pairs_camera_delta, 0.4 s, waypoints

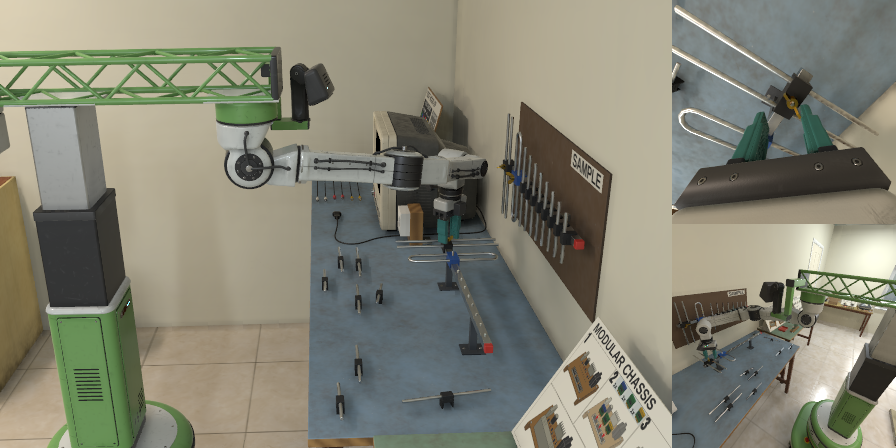R 330 36 2190, 1 93 36, 73 -26 64, 44. Base. Camera 978, -2 -93 -36

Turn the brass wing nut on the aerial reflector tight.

position x=-22 y=+7 z=-17 rotation rx=-0.5 ry=-11.5 rz=-4.9 grip=-1 | base forward=+0 left=+0 turn_left=+0.0
